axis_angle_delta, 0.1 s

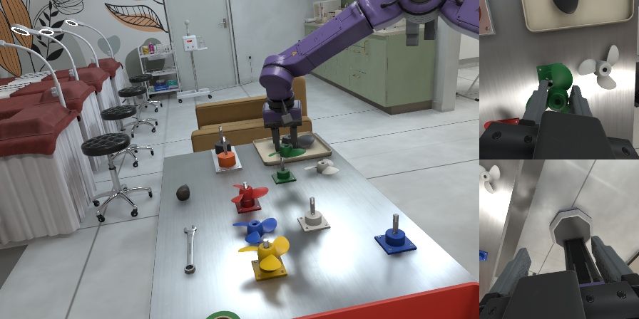R 418 77 1188, 0 0 -100, 0 -100 0, 94. L 627 399 961, 15 -21 -97, -80 -60 1, 35. Camera -35 1147 1337, 70 -61 -37, -69 -72 -12

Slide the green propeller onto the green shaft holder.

right position: -0.1 0.0 0.0
left position: 1.9 -0.5 -0.2; rotation: 0.03 -0.16 -0.99 4.1; gripper: 2.9
